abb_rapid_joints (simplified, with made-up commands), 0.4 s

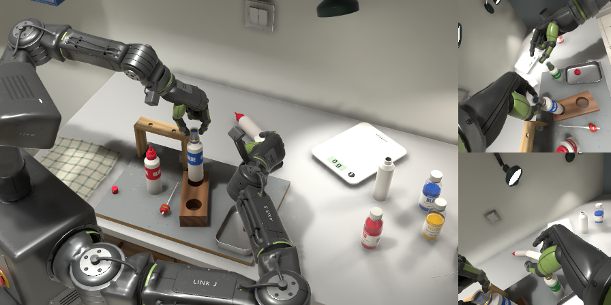R joints 97 61 -97 120 31 -33 135, 546 -118 222, 35 82 -45, 94 -34 11, 23, tips 15 20 124, 15 74 126, 6 44 74, -10 40 66, -22 39 59. L joints 112 31 -92 105 86 -63 42, 476 8 218, 1 -2 -100, -79 61 -2, 7, tips 15 -32 124, 15 -64 125, 6 -45 62, -10 -42 56, -22 -42 51. Torso joints 271. Base. Camera -291 -846 1187, 53 51 -67, 69 -72 0
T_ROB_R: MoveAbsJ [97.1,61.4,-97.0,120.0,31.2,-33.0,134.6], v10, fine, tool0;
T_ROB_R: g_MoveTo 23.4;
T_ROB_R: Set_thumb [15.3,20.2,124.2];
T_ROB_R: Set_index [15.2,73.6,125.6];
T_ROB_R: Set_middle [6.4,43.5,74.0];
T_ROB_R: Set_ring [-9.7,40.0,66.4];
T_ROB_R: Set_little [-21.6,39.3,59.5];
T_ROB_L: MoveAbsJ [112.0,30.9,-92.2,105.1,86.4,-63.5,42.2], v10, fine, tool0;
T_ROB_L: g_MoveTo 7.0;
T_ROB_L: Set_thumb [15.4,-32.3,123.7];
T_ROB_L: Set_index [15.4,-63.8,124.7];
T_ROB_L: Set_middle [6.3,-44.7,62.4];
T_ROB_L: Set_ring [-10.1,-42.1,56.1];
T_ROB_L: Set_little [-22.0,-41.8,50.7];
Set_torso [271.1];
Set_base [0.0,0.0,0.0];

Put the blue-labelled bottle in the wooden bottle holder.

T_ROB_R: MoveAbsJ [97.1,61.4,-97.0,120.0,31.0,-33.0,134.6], v10, fine, tool0;
T_ROB_R: g_MoveTo 23.9;
T_ROB_R: Set_thumb [15.4,20.2,124.2];
T_ROB_R: Set_index [15.1,73.4,125.6];
T_ROB_R: Set_middle [6.3,43.7,73.3];
T_ROB_R: Set_little [-21.4,39.4,59.5];
T_ROB_L: MoveAbsJ [112.3,30.7,-92.5,106.5,85.3,-63.6,44.2], v20, fine, tool0;
T_ROB_L: g_MoveTo 0.0;
T_ROB_L: Set_thumb [16.9,-47.4,118.5];
T_ROB_L: Set_index [17.5,-49.7,120.2];
T_ROB_L: Set_ring [-10.6,-41.6,56.8];
T_ROB_L: Set_little [-21.6,-41.9,50.6];
